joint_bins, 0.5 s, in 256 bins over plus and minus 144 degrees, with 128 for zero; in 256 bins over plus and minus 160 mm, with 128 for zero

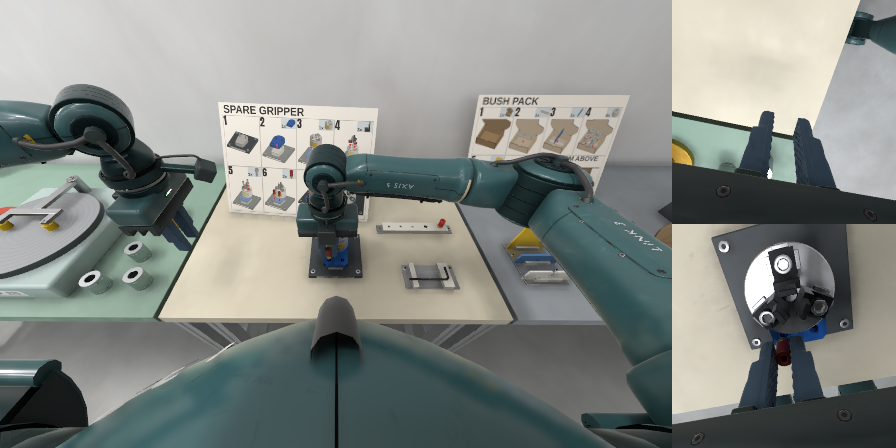R joints 80 13 -87 99 -100 91 -95, 397 17 932, 0 1 -100, -1 -100 -1, 13. L joints 116 67 -111 126 -80 88 -33, 359 270 1022, 0 1 -100, -100 0 0, 20. Torso joints 414. Base. Head 0 48. Camera 108 0 1340, 67 0 -74, 0 -100 0

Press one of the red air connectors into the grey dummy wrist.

127 128 127 128 127 127 128 1 128 128 128 128 128 128 128 45 128 128 128 128 128 128
